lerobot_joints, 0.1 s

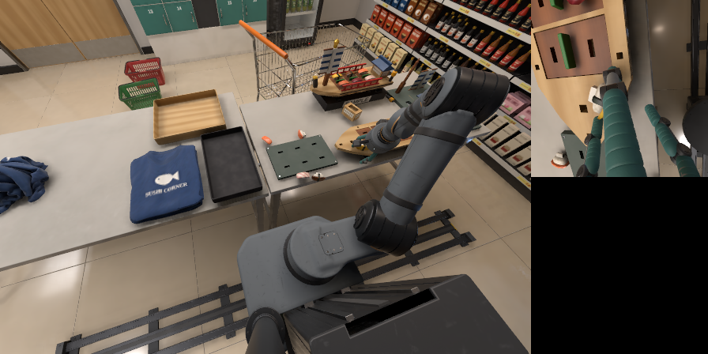R joints 93 -50 33 116 31 11 -20, 401 -442 53, 35 -19 -92, -81 -56 -19, 82. Torso joints 723. Base. Camera 5 148 726, 50 -16 -85, -30 -95 0
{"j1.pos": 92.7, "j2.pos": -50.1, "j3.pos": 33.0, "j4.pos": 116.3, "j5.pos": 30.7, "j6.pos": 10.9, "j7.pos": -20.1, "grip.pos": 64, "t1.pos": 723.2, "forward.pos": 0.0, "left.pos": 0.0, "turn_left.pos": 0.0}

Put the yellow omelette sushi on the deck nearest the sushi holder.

{"j1.pos": 92.8, "j2.pos": -50.2, "j3.pos": 33.0, "j4.pos": 116.2, "j5.pos": 30.8, "j6.pos": 11.0, "j7.pos": -20.2, "grip.pos": 52, "t1.pos": 723.2, "forward.pos": 0.0, "left.pos": 0.0, "turn_left.pos": 0.0}
